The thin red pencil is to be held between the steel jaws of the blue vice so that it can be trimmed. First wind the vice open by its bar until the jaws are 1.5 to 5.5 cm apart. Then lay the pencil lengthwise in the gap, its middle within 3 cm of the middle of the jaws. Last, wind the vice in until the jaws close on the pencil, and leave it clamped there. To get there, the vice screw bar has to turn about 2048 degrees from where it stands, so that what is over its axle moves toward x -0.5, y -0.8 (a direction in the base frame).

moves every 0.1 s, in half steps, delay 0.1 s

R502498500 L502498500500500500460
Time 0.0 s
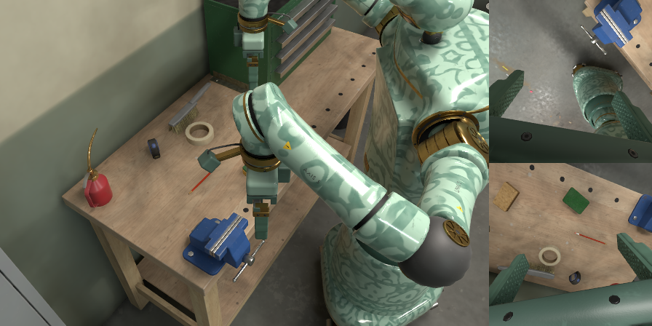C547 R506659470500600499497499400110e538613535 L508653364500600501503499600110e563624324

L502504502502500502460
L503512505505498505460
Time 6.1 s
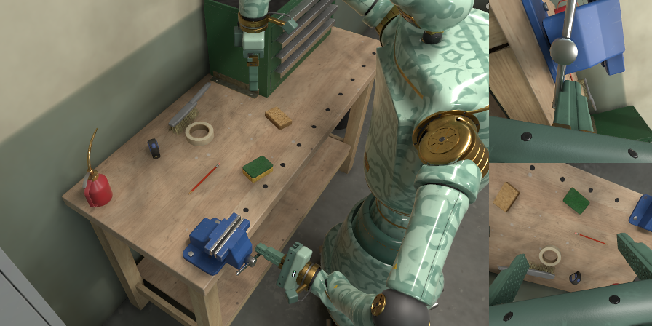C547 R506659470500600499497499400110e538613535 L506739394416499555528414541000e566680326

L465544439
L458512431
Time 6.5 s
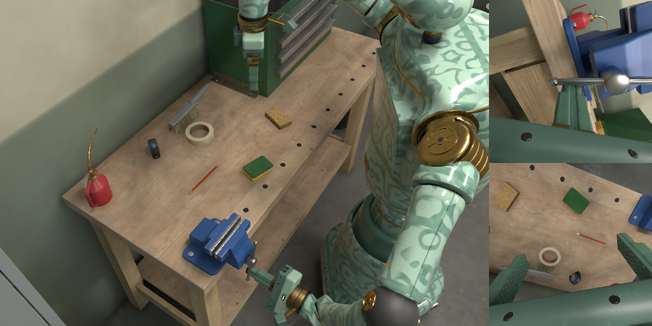C547 R506659470500600499497499400110e538613535 L500748385417499556528413541000e565682328

L472434454
L484422475
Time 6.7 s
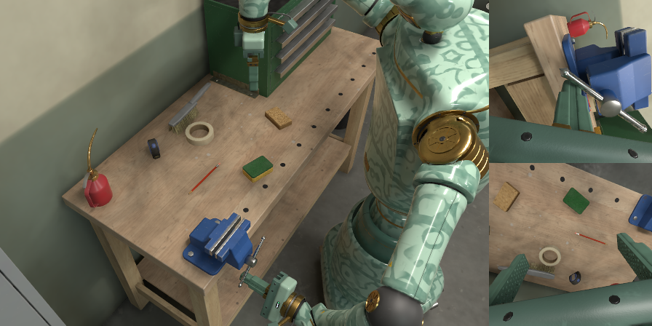C547 R506659470500600499497499400110e538613535 L496743378418500557528413541000e565678326

R500500498500500500460 L498416498
R500502500500504500460 L516422523
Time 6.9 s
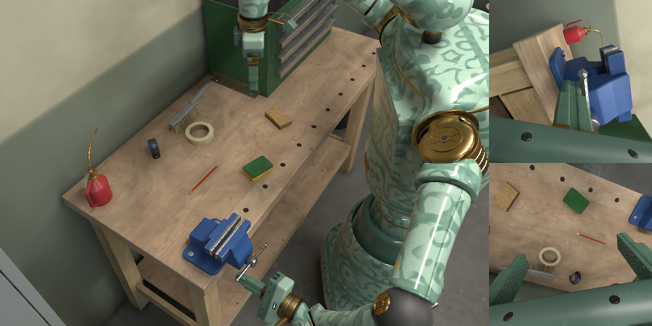C547 R506659470500600499497499400110e538613535 L494736375417501556528413542000e567672322

R498506502500510500460 L529434542
R495510503498518500465 L540452558
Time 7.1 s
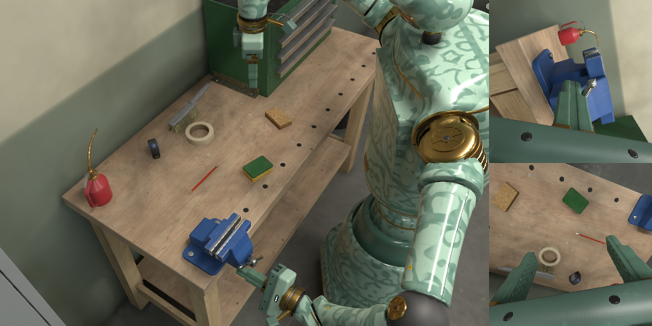C547 R506659470500600499496499400085e538613535 L495730376417501555527413542000e571667319

R489518504498526500500 L546484568
R483526503498532500500 L544514567e481526515
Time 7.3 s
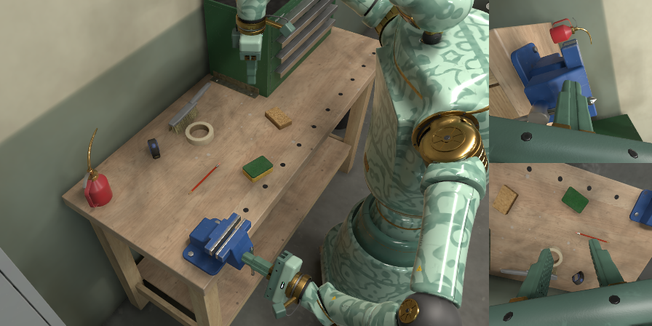C547 R505660470500600499489499401036e537614535 L499723382416500555527413542000e574666317

R479530502498536500500 L542538559
R475536503496538499500 L532562545
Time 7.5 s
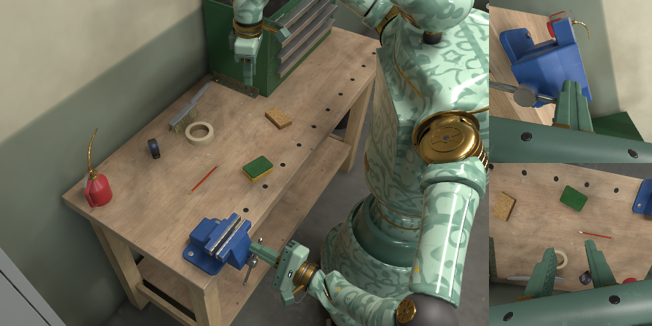C547 R503663470500600498477498403036e536616535 L504725388416500554527413542000e572668318

R473542503496538499500 L523578531
R471546503498536500500 L507580503
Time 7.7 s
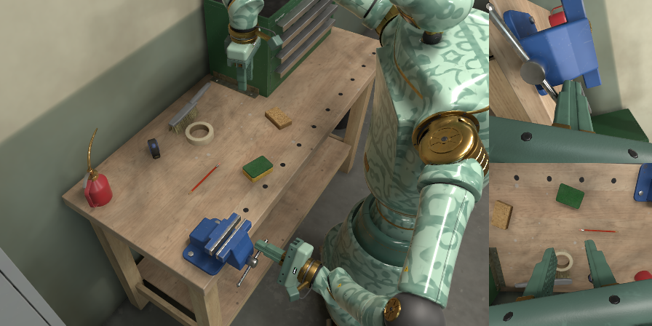C547 R500667470501600497463497407036e535619535 L506731393416499554528414542000e569673321

R469546500498536500500 L490576478
R471546501496538499500 L475562457e480522521
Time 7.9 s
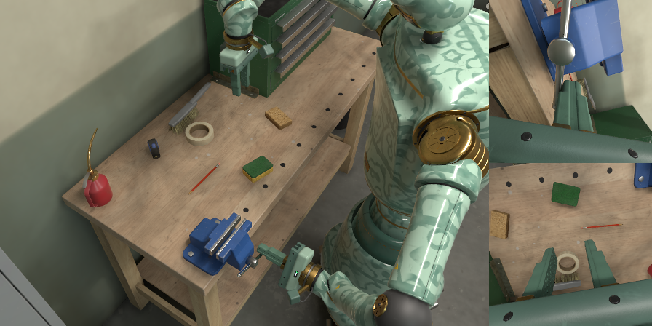C547 R498671471501600496453497412036e533623535 L507737394416499555528413541000e567679325

R471548501496538499500 L466548443
R471550501498538500500 L458516433
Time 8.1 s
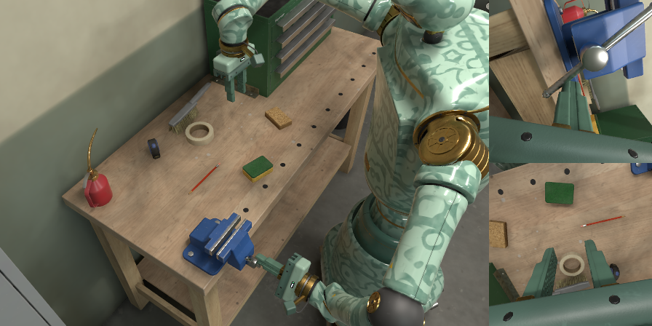C547 R494677471501600494438496422036e532627535 L505745390417498556529414541000e565682328

R476548500498538500500 L458486431
R480548500498538500500 L465460439
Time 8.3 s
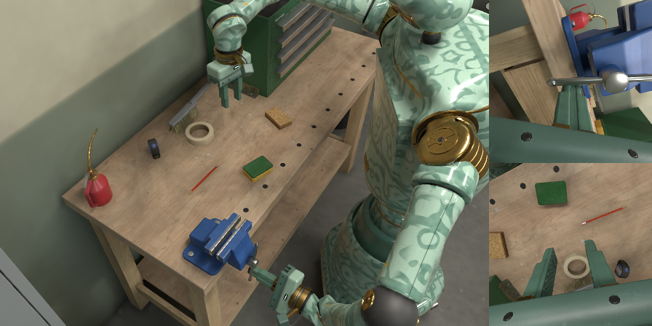C547 R491682471500600493430496429036e531631534 L501747385417499556529413541000e564682328

R480550500498538500500 L471440450
R480552500498538500500 L482426468
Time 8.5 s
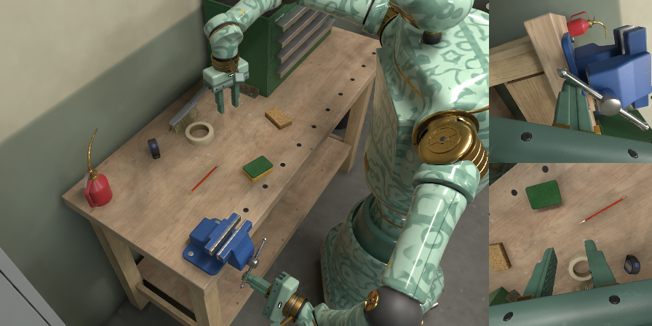C547 R488689472500600493418496443036e530635534 L497743378418500557529413541000e565678325

R482552499498536500500 L497418493
R484552501496536499500 L516422521
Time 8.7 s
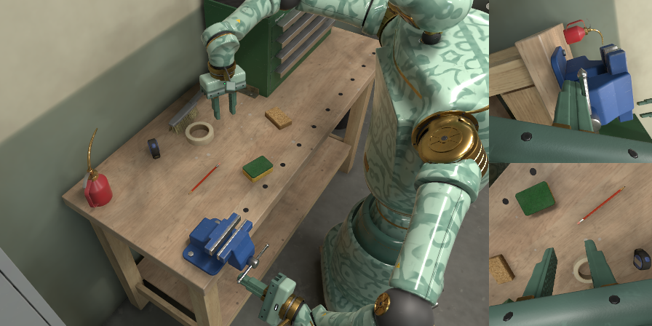C547 R485695471499600492410496456036e529639534 L495736374417500556528413542000e567672322

R486550501496538499500 L529434540
R489550502498538502500 L538450556
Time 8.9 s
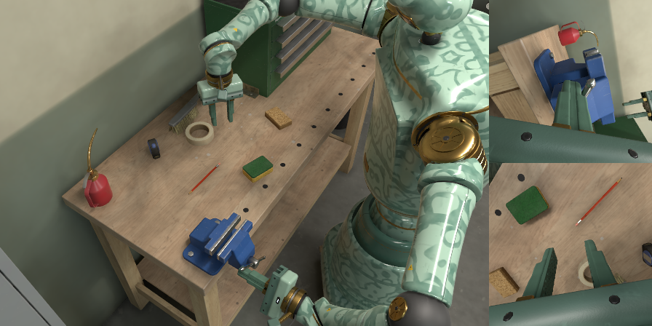C547 R484699471499600491406496465036e529643533 L496730375417501555527413542000e572667318

R489552502498538502500 L545478565
R489554502496538499500 L547512566
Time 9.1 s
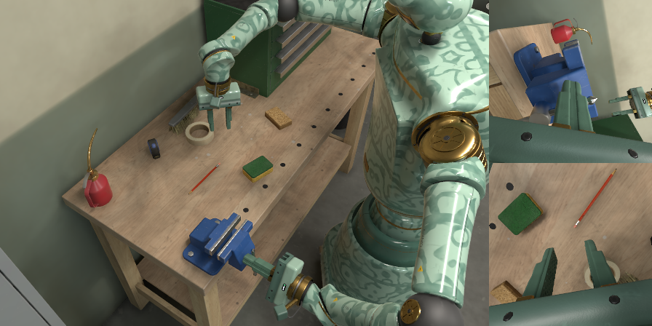C547 R482706471498600490401496483036e528647533 L500723381416501555527413542000e574665317

R492554501496538499500 L542538561
R494550501498538500500 L534560547
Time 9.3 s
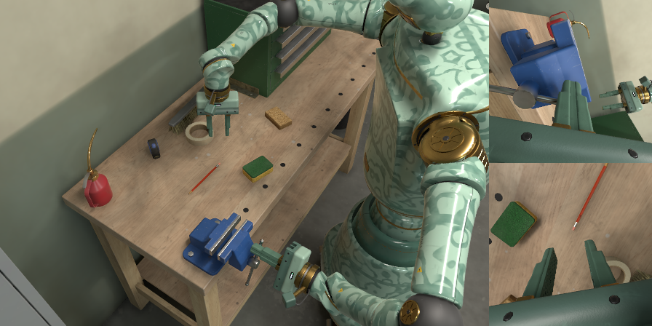C547 R480713471497599489400497498036e528651533 L504724387416500554527413542000e574668318

R498546502498538500500 L524574533
R498544502498536500500 L507580505
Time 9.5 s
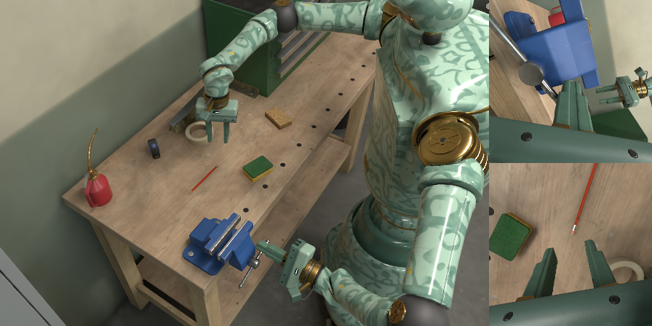C547 R480717471496599489400497509036e529655532 L507728391416500554528414542000e571673320

R498540500498536500500 L493580482
R498532500496536499500 L479566459
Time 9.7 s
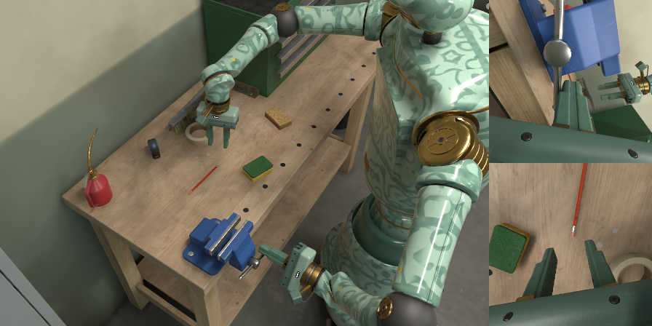C547 R479724472495599489404498527036e529659532 L508738393417499555528413541000e569679324

R498528500496536499500 L468552443
R498522500498530500500 L460522432
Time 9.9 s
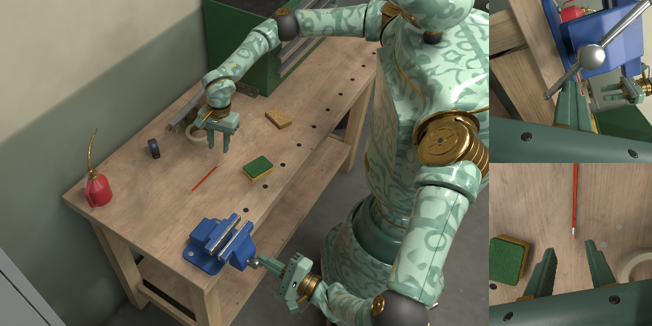C547 R479727472494599489409499540036e530662532 L506744389417498556529414541000e567682326

R500516498500524500500 L458496431e491476492
R500510498500516500500 L466476441
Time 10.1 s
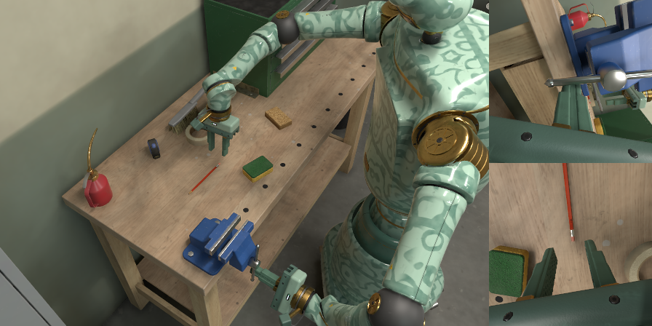C547 R479730472493599488413499549036e530664532 L503747385417499556529413541000e566682327

R500506498498508500500 L474468454
R500502500500504500500 L483478470
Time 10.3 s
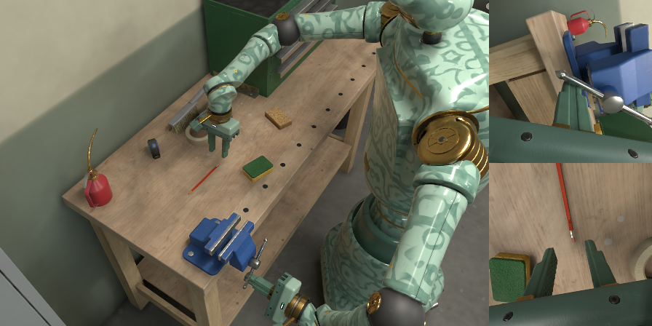C547 R479731472492599489418500557036e530665532 L498744377417499556529413541000e566679325

hold
R500498500500500500500
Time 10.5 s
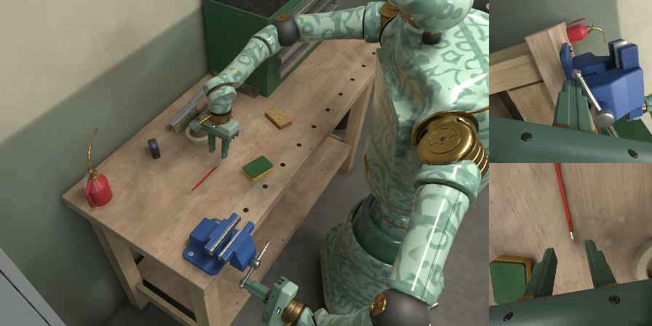C547 R479732472492599489419500559036e530665532 L496742374417500556528413541000e566676324

hold
hold
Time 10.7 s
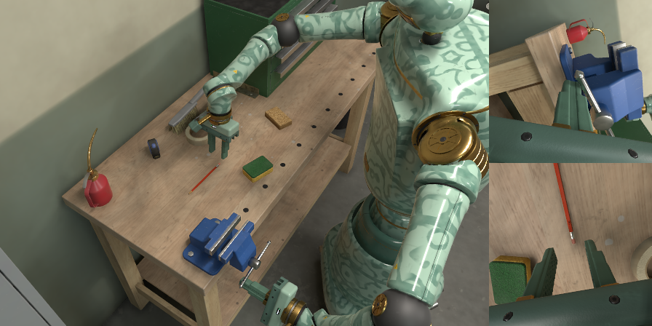C547 R479732472492599489419500559036e530665531 L496742374417500555528413541000e566676324

hold
R502498500
hold
R502498500
R502498500
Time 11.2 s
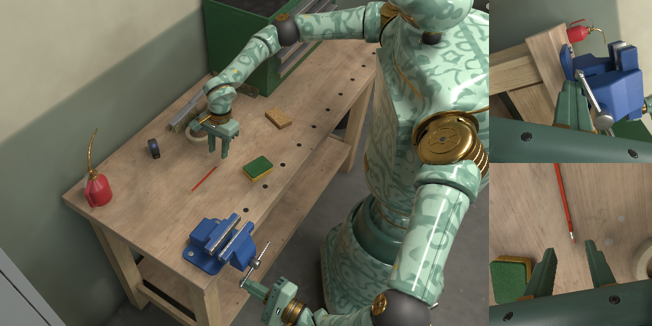C547 R479732472492599489419500559036e530665532 L496742374417500555528413541000e566676324

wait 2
L499490496
L497484493
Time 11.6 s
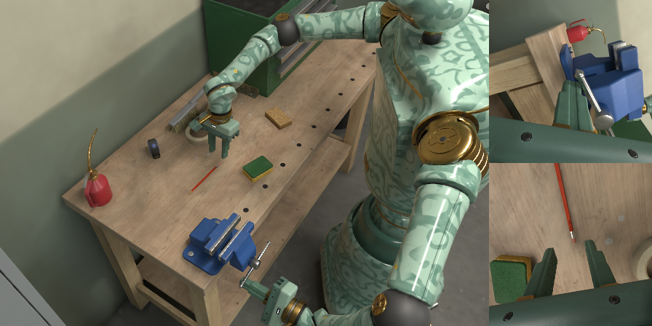C547 R479732472492599489419500559036e530665532 L496742374417500555528413541000e566676324

L497486495
hold
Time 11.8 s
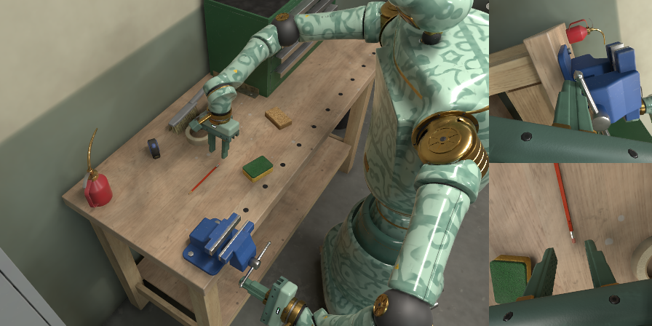C547 R479732472492599489419500559036e530665532 L496740373417500556528413541000e567675323

hold
hold
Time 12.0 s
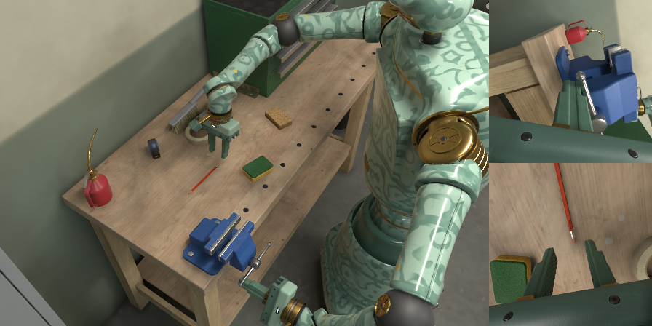C547 R479732472492599489419500559036e530665532 L496740373417500556528413541000e567675323

hold
R500518500500500500490
R496538499
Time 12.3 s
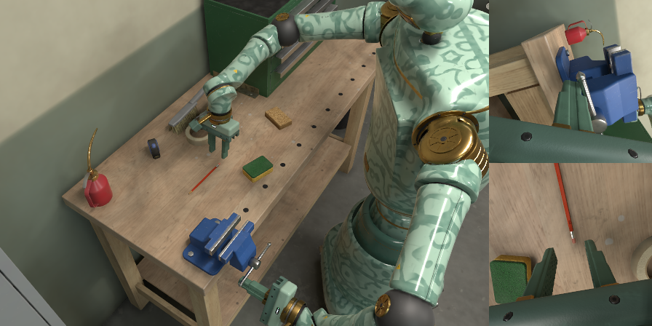C547 R479732472492599489419500559036e530665532 L496740373417500555528413541000e567675323

R496548499
R496548499
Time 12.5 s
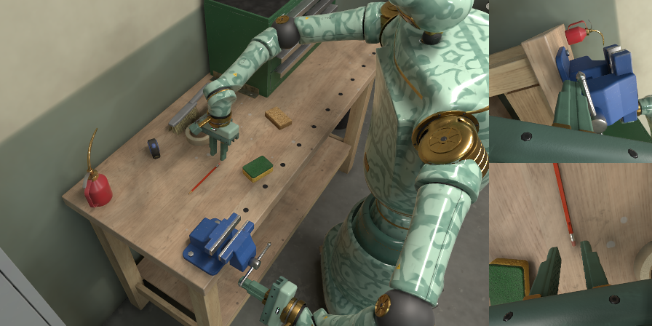C547 R478736471492599489419500559026e530667530 L496740373417500555528413541000e567675323

R498536500
R500520500
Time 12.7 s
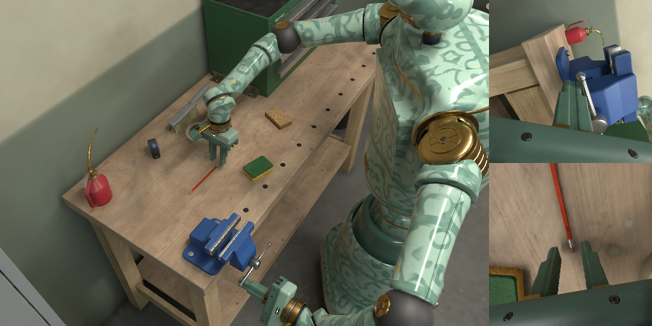C547 R478741471492599489419500559026e531670529 L496740373417500555528413541000e567675323

R502512500
R502508500
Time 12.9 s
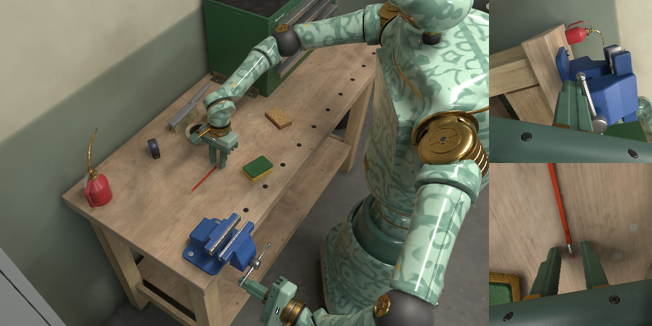C547 R478743471492599489419500559026e531672528 L496740373417500555528413541000e567675323

R500504500
hold
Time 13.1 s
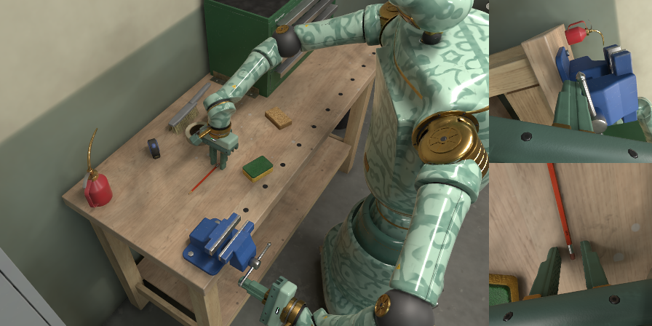C547 R478745471492599489419500559026e531672528 L496740373417500555528413541000e567675323

hold
R500500500500500500492
R500498500500500500474
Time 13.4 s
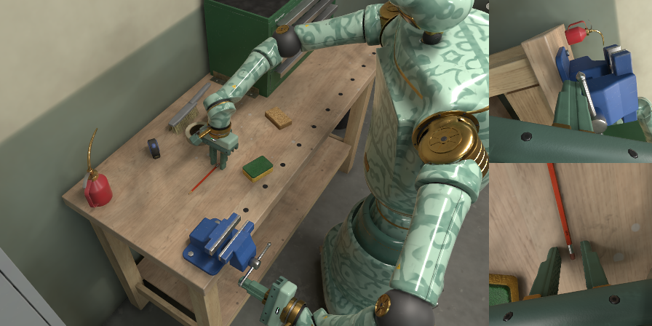C547 R478745471492599489419500559026e531672528 L496740373417500555528413541000e567675323

hold
hold
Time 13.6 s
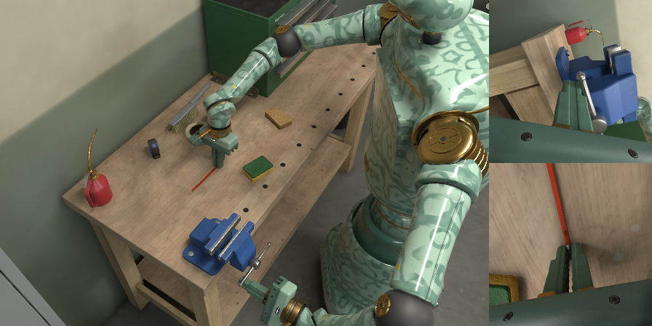C547 R478745471492599489419500559005e531672527 L496740373417500555528413541000e567675323

hold
R502494500
R502482500
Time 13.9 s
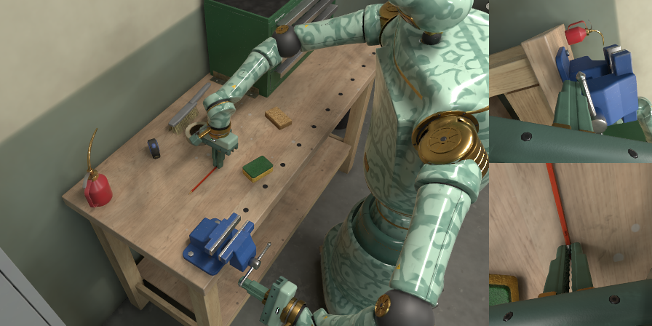C547 R478745471492599489419500559005e531672528 L496740373417500555528413541000e567675323

R500466500
R503442494
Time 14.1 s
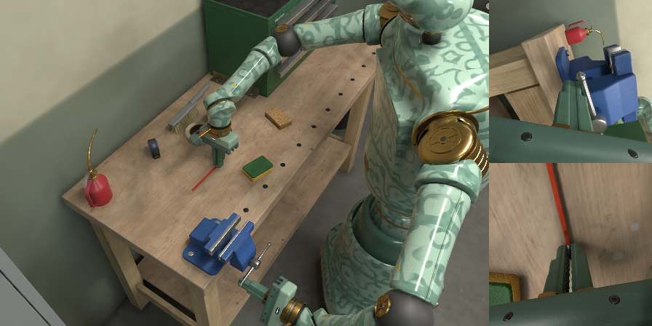C547 R478744471492599489419500559005e531671528 L496740373417500555528413541000e567675323

R506418487
R511408474500498500500
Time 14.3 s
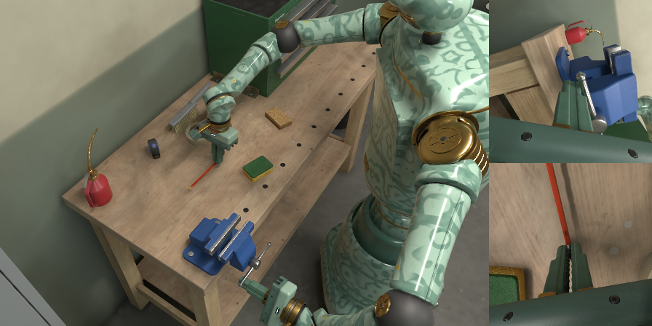C547 R478737471492599489419500559005e530668529 L496740373417500555528413541000e567675323

R516412456
R524428437e488470467
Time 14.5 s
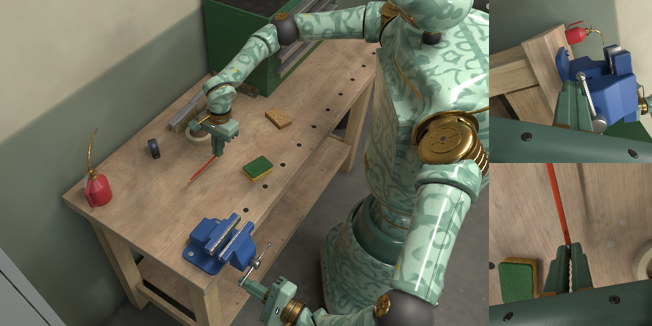C547 R479727468492599489419500558005e529662530 L496740373417500555528413541000e567675323

R529444422
R533462412500498500500
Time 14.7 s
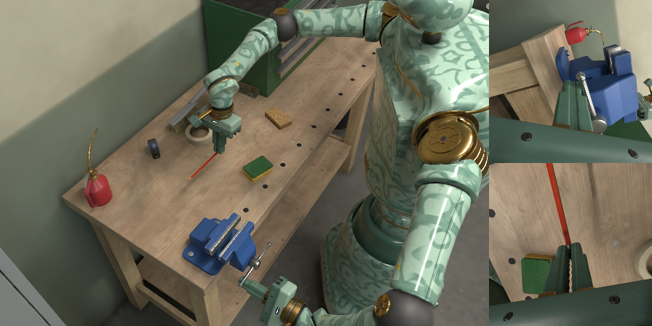C547 R481719461492599489418500558005e528658526 L496740373417500555528413541000e567675323

R535476409
R536486405
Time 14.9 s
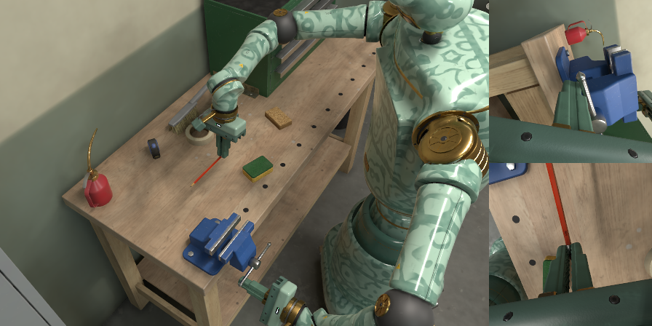C547 R485714452492599489418500557005e526656520 L496740373417500555528413541000e567675323

R536490405
R536494405
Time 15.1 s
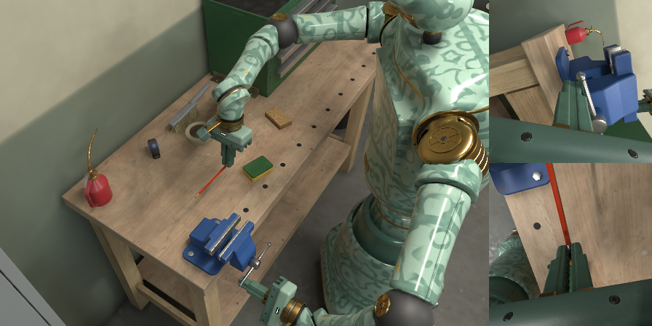C547 R489713441492599489418500557005e525656512 L496740373417500555528413541000e567675323

R536496405500498502500
R533498411
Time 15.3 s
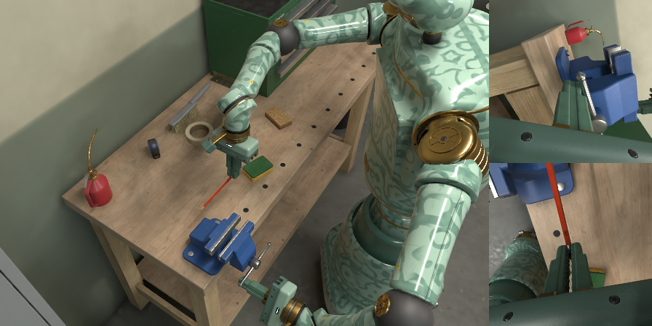C547 R492712433492599489418500557005e526655503 L496740373417500555528413541000e567675323

R529500420498498500500
R527502434498498500500
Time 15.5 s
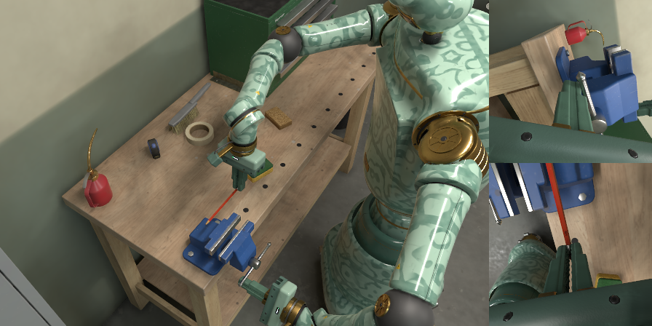C547 R496712420492599489418499557005e527655494 L496740373417500555528413541000e567675323

R522500449
R512500466
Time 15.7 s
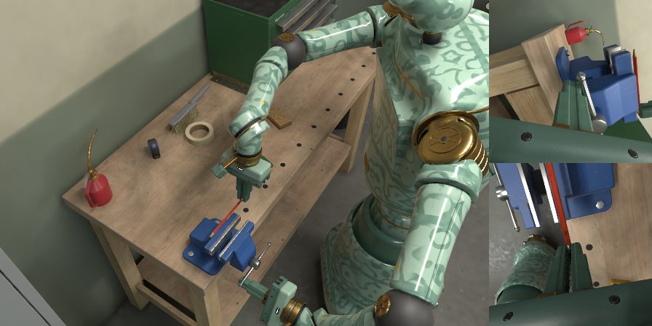C547 R499712413493599489417500556005e529655487 L496740373417500555528413541000e567675323

R508500481
R504500491
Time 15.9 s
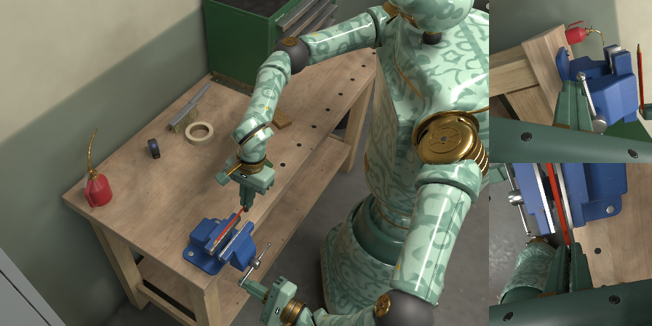C547 R500712409493599489417500556005e530655483 L496740373417500555528413541000e567675323

hold
R502498500
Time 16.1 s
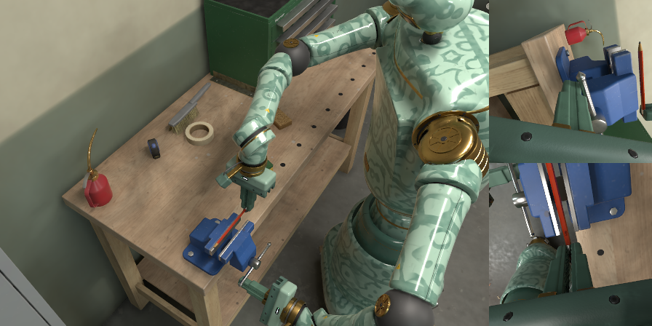C547 R501713407492599489417500556005e531655481 L496740373417500555528413541000e567675323

hold
L502500500
R500504502 L504508503
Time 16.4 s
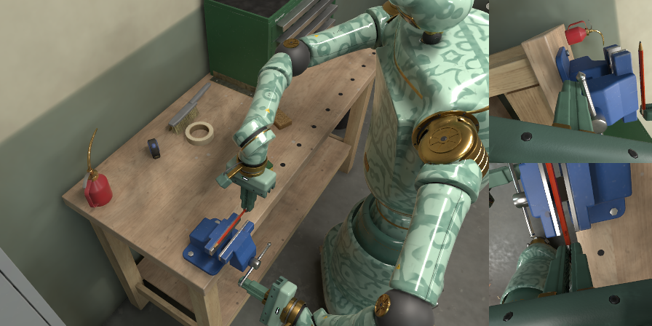C547 R501712407492599489417500556005e531655481 L496740373417500555528413541000e567675323

R500508502502500500500 L507516507
R500516500502500498500 L514528521
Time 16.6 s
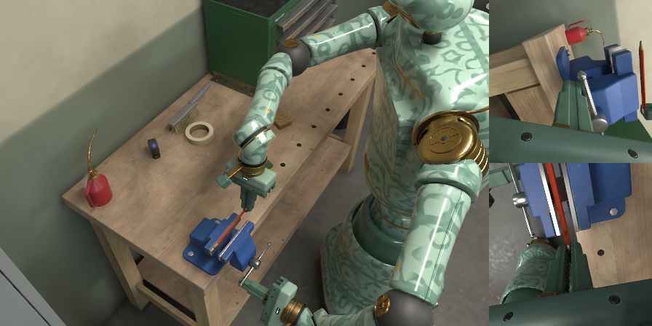C547 R501713407492599489417500556005e531655481 L496740373417500555528413541000e567675323

R502520498 L522536533
R502522500 L529530542
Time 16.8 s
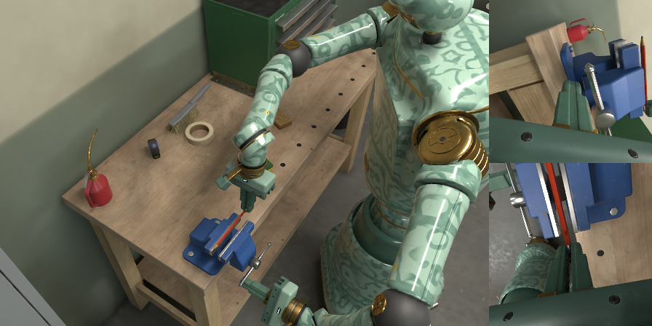C547 R501714408493599489417500556005e531656481 L496742374417500555528413541000e566678325

R500522502502498500500 L534516549
R497518504 L535500551
